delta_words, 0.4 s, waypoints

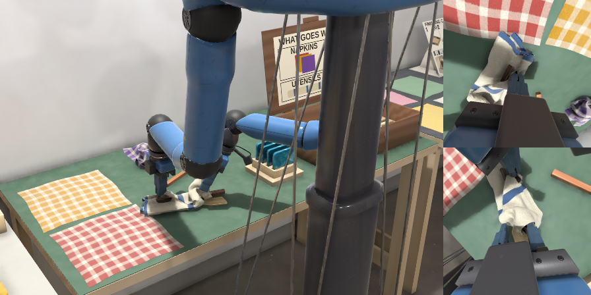R -62 808 1474, -43 90 -3, -7 0 100, 40. L -198 831 1474, -5 100 8, -59 -10 80, 2. Base. Camera 1678, 0 42 91, 100 1 0

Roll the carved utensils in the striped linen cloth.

R right 23 up 12 away 15 tipaway 1 ccw 6 tipright 6 L right 0 tipleft 1 open 1 B500500500
